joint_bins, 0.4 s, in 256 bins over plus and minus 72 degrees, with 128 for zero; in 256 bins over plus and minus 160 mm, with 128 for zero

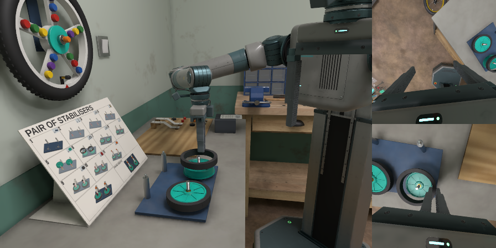R joints 71 41 -76 121 78 -98 121, 509 -182 89, 0 0 -100, -70 -72 0, 12. L joints 107 52 -89 107 104 -100 71, 563 300 304, 0 0 -100, 26 -97 0, 128. Torso joints 677. Base. Camera 978 519 442, -48 -83 -29, -86 51 -4

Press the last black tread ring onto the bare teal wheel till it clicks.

128 128 128 128 127 128 128 1 128 128 128 128 128 128 128 255 128 128 128 128
